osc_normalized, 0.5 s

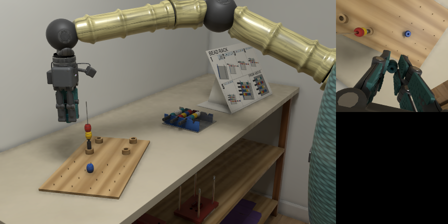R 858 177 178, 0 1 -100, -49 87 1, 19. Base. Camera 97 914 541, 47 -82 -33, -87 -50 1

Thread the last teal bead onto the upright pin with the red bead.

[0.104, -0.517, 0.325, -0.009, 0.010, -0.315, 1.00, 0.000, 0.000, 0.000]
